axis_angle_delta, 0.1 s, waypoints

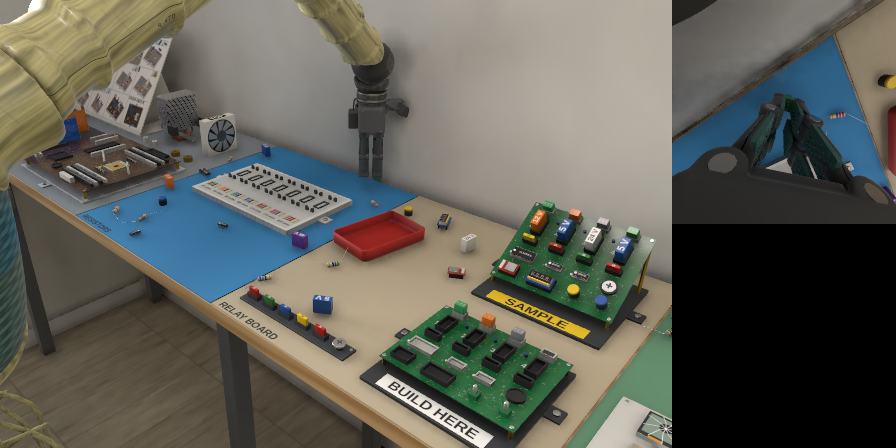R 924 55 52, 1 0 -100, -68 -73 0, 11. Base. Camera 56 -838 556, 58 67 -46, 76 -65 0

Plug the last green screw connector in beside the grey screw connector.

position: -1.5 -3.9 2.9; rotation: 0.04 0.03 1.00 8.9; gripper: 0.7
base: 0.1 0.0 0.0
